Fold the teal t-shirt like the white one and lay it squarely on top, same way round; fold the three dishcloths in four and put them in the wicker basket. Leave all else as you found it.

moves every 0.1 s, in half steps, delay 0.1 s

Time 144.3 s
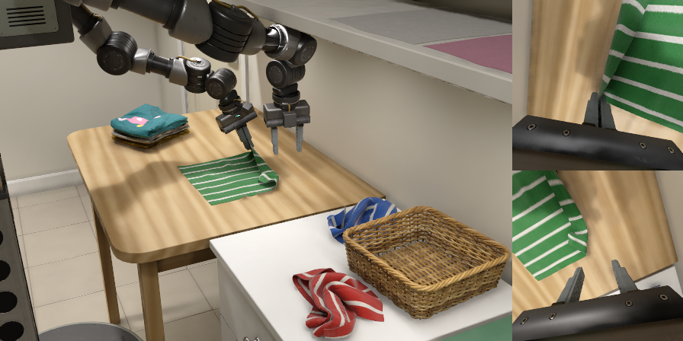C524 R517644608502600508599496516050e481555556 L491665668535593505415534460002e398591672

R499514504e501520499 Le494526503
R500526500e501530499 Le492534503
R500532500e500532500 Le493538502
R500536500e501538499 Le493542502
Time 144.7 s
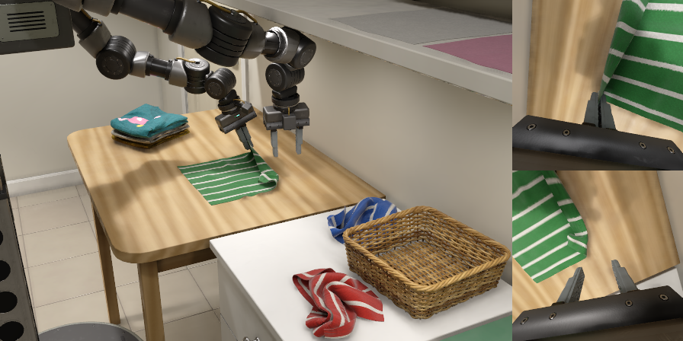C524 R517646609503600508599496516050e481559556 L491665669535593505415534460002e397595672

R500538497e500542497 L501496499e496544502
R501540499e500542497 Le497544500
R499540501e500540500 Le497544497
R500538503e501536501 L500502500e498542496
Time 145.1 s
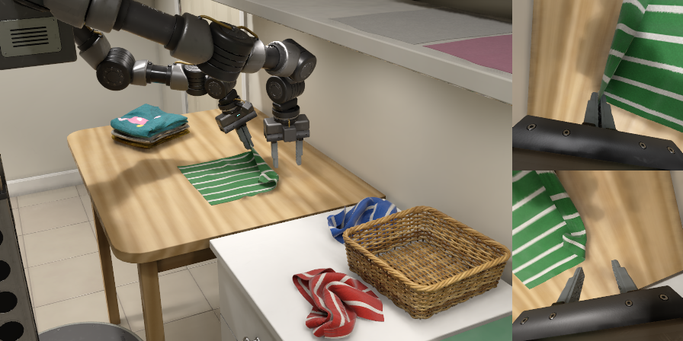C524 R517654608502600508599496516050e481567556 L491664668535593505415534460002e396603672

R499530501e500532500 Le500534494
R500524500e500526500 Le501526496
R499516499e500518500
R500508500
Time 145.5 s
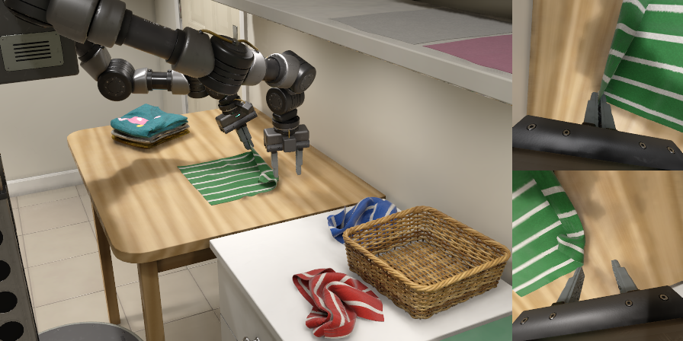C524 R517661609502600508599496516050e481573556 L491665668535593505415534460002e396611672

hold
hold
hold
R497498500500506500483
